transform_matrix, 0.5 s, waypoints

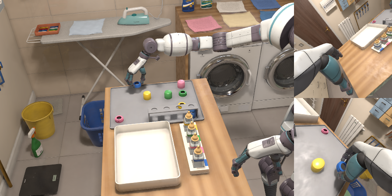R 652 -724 74, 0 0 -100, 100 7 0, 42, tips 21 27 153, 30 90 154, 6 89 154. L 599 353 352, 1 0 -100, -87 50 0, 119, tips 21 14 152, 30 -130 154, 6 -130 154. Base. Camera 1194 942 1268, -27 -75 -60, -92 38 -6
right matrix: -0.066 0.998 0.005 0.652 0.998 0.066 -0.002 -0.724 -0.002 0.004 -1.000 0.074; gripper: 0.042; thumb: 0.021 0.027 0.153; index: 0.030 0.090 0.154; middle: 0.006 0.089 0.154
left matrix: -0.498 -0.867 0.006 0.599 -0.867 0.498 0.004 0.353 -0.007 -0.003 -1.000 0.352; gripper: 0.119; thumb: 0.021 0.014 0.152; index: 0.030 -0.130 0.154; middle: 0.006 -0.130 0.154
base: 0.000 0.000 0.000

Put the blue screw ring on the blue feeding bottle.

right matrix: -0.456 0.890 -0.002 0.642 0.890 0.456 -0.001 -0.535 0.000 -0.003 -1.000 0.121; gripper: 0.028; thumb: 0.023 0.044 0.149; index: 0.030 0.077 0.152; middle: 0.006 0.084 0.153
